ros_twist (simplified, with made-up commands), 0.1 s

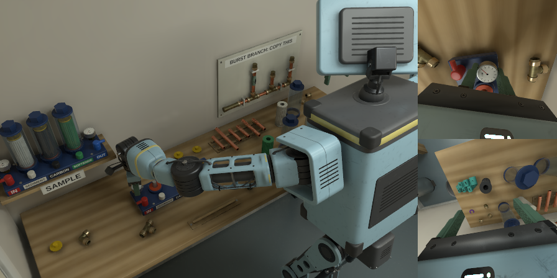R 402 -331 270, 0 1 -100, 0 100 1, 110. L 490 604 60, 0 2 -100, 93 -36 0, 40. Base. Camera -504 877 1190, 64 -39 -67, -54 -84 -2

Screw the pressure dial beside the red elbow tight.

right_twist: {linear: {x: 0.000, y: 0.000, z: 0.000}, angular: {x: 0.00, y: 0.00, z: 0.00}}
right_gripper: {position: 0.110}
left_twist: {linear: {x: 0.000, y: 0.000, z: 0.000}, angular: {x: 0.00, y: 0.00, z: 0.00}}
left_gripper: {position: 0.035}
cmd_vel: {linear: {x: 0.000, y: 0.000}, angular: {z: 0.00}}
